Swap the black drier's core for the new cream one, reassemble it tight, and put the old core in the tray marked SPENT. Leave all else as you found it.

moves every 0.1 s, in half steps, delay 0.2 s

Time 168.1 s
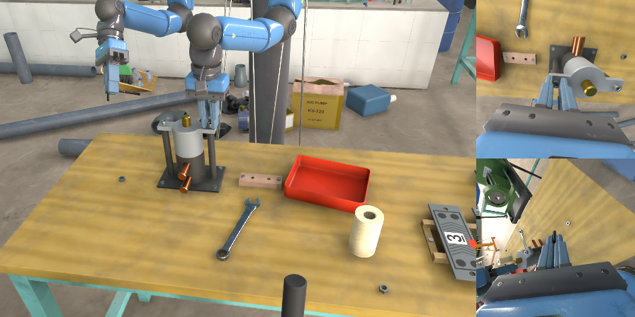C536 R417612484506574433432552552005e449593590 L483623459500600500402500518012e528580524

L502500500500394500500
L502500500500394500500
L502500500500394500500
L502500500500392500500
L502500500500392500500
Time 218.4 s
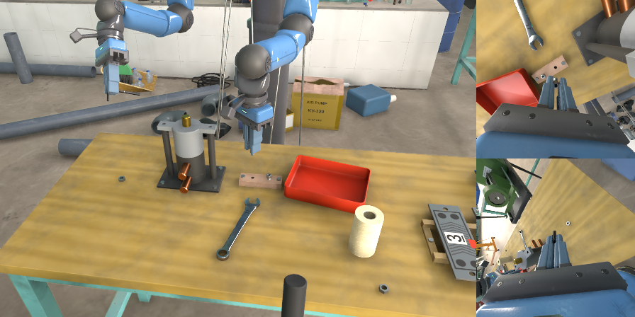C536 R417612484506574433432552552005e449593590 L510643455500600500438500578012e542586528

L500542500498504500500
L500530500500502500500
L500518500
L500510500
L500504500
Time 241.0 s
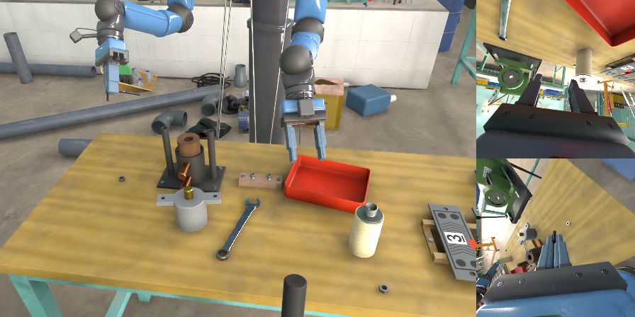C536 R417612484506574433432552552005e449593590 L534624428506569428600500508053e552594547

L397492570502516500503
L397492570502516500500
L397492572504514500500
L397492572504514500500
L397492572504514500505
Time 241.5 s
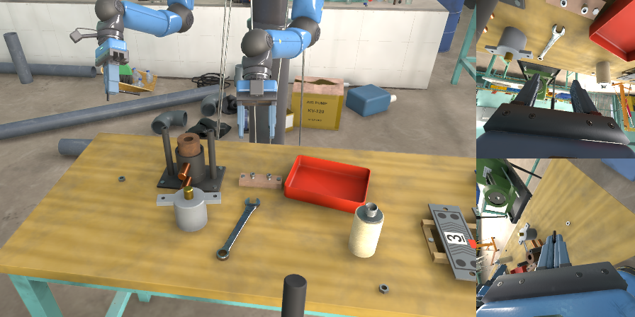C536 R417612484506574433432552552005e449593590 L506622447497571429600499494061e551595555

L397492570502514502500
L399494568502516502500
L412504555502514500500
L427514535504510500500
L452528508502506500500
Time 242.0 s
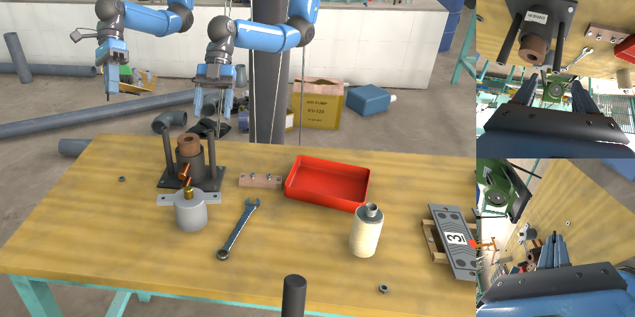C536 R417612484506574433432552552005e449593590 L479620467487572432598500481066e546595556

L473538485500504500503
L487544476
L491544472
L493544470
L495542470
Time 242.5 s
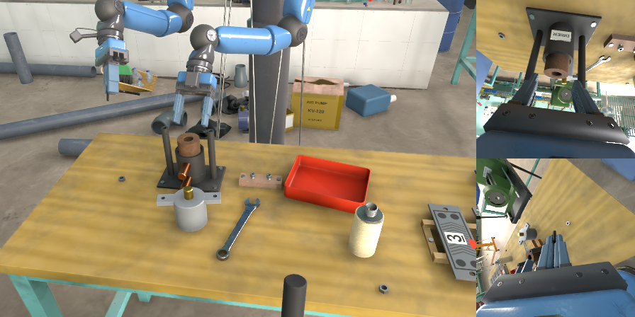C536 R417612484506574433432552552005e449593590 L469629466485573433597499477069e541593552

L495536476
L495530480502500502478
L496516488
L500504498500500500500
hold
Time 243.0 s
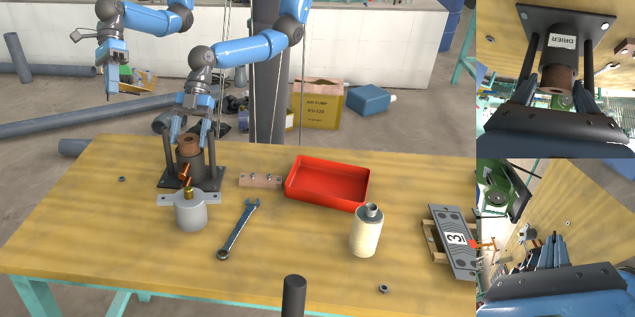C536 R417612484506574433432552552005e449593590 L467639458484573434597500477069e538592549

hold
hold
hold
hold
L500484500
L500466500
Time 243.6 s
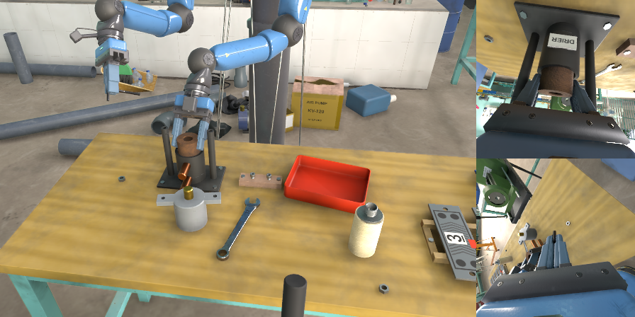C536 R417612484506574433432552552005e449593590 L467639459484573434597500477057e538592549

L500446500
L500434502
L500428502
L500428500
L500430500
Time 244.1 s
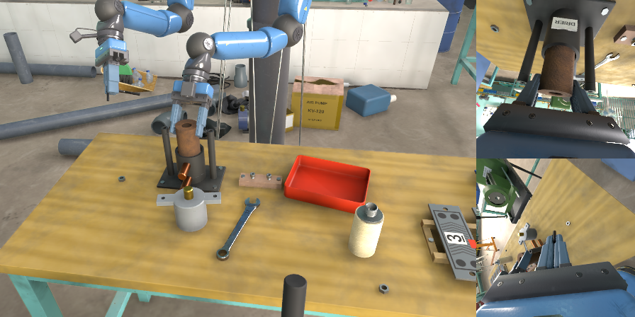C536 R417612484506574433432552552005e449593590 L467623459484573434597500477057e537592548

L500430500
L500430500
L500432500
L504432498
L514438499
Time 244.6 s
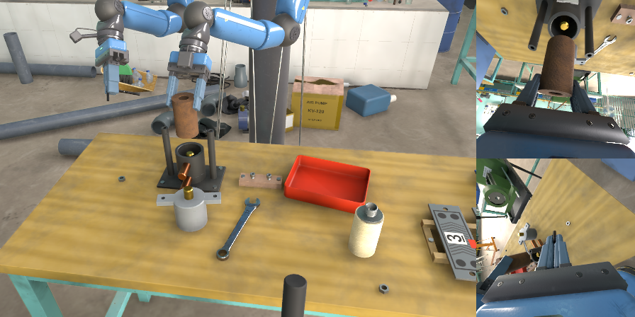C536 R417612484506574433432552552005e449593590 L467607459484573434597500477057e534591546

L542462496500496500500
L572488491498494500500
L595514487498492500500
L607530486500492500500
L611536484500492500500
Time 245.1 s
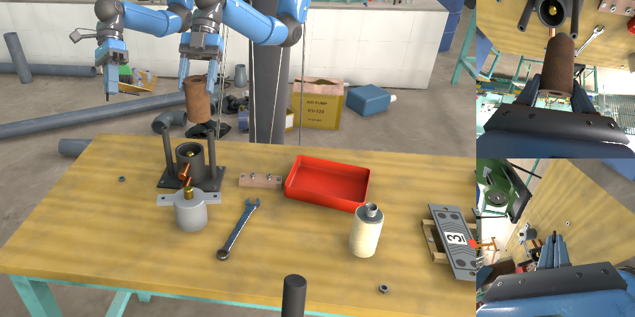C536 R417612484506574433432552552005e449593590 L481600457487573433598500481057e540592547

L609536486500492500500
L609536488500492500500
L607534486498490500500
L607536486498490498500
L609536486500492498500
